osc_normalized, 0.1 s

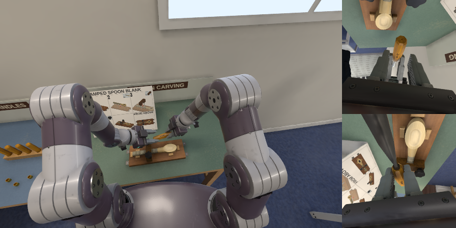R 405 12 163, 5 49 -87, -93 -29 -22, 23. L 378 86 181, 39 -67 -63, 92 29 26, 39. Base. Head 0 50. Camera 19 1 791, 64 0 -77, 0 -100 0

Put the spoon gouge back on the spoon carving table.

[0.005, -0.002, 0.001, 0.000, 0.000, 0.000, 1.00, -0.003, 0.013, 0.011, 0.000, 0.000, 0.000, 0.17, 0.000, 0.000, 0.000, 0.000, 0.000]
